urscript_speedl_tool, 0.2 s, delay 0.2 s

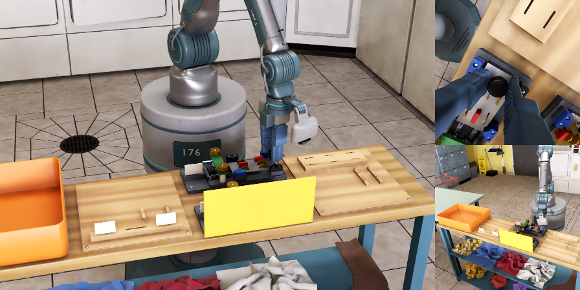R 154 866 1507, 0 100 0, 50 0 -87, 26. Base. Camera 1725, 0 48 87, 100 0 0

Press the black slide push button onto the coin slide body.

speedl(in_tool([-0.001, 0.000, 0.014, 0.00, 0.00, 0.00]), a=5)
rq_move(255)
set_base([0.000, 0.000, 0.00])
